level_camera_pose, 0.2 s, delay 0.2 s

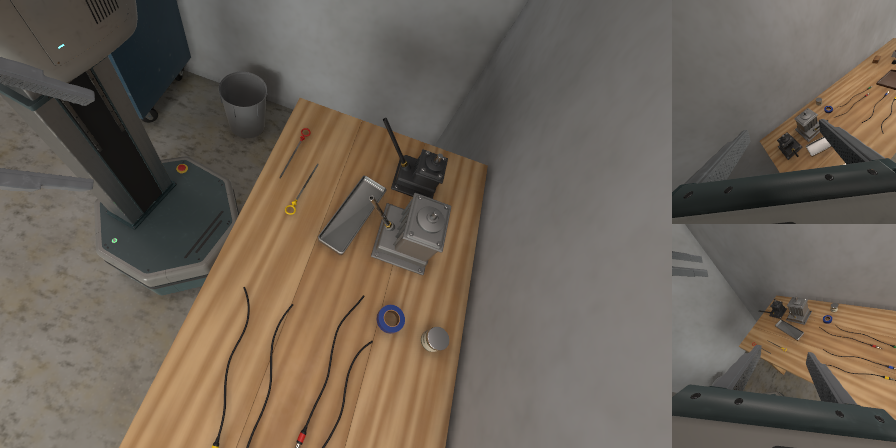R -225 336 238, 67 67 32, 8 37 -93, 83. L 133 287 663, 60 55 -58, -75 14 -64, 128. Camera 807, 14 90 42, 99 -15 0
R444584310567567532508537407083 L533572416560555442425514436128

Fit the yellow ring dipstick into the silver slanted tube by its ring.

R458601317567560544529533410050
